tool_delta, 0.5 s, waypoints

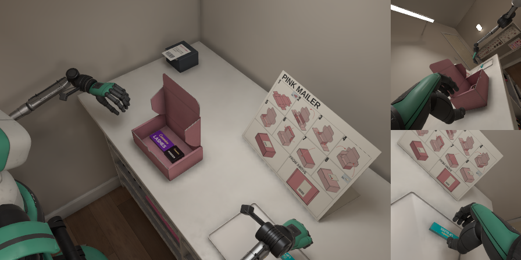R 232 943 404, 1 100 -1, 78 0 62, 39, tips 15 20 124, 21 74 125, 4 74 125, -13 74 122, -27 77 109. L -308 913 919, 61 72 -33, -64 69 34, 41, tips 15 -19 125, 21 -75 126, 4 -75 125, -12 -76 122, -28 -78 109. Base. Camera 1820, -2 75 66, 100 2 0

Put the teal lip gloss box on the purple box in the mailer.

R499502552501500500496t500502500i500497500m500498500r500497500l500496500 L500500500500501501501t500500500i500500500m500500500r500500500l500500500 B500500500
